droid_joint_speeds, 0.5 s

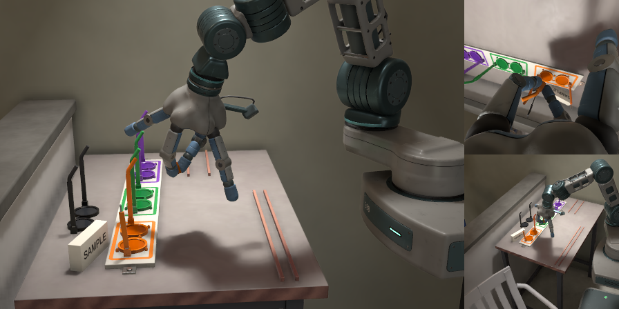R joints 73 -101 17 105 31 47 -43, 516 -90 140, 26 -25 -93, 70 72 0, 5, tips 0 -12 158, 118 0 143, 0 12 158, -118 0 143. Torso joints 546. Base. Camera 657 936 494, -22 -93 -31, -97 23 0

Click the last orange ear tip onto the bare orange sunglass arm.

[-0.76, 0.45, 0.41, -0.61, 0.64, 0.19, -0.04, 1.00, 0.000, 0.000, 0.000, 0.000, 0.000, 0.000, 0.000, 0.000, 0.000, 0.000, 0.000, 0.000, 0.000, 0.000, 0.000, 0.000]
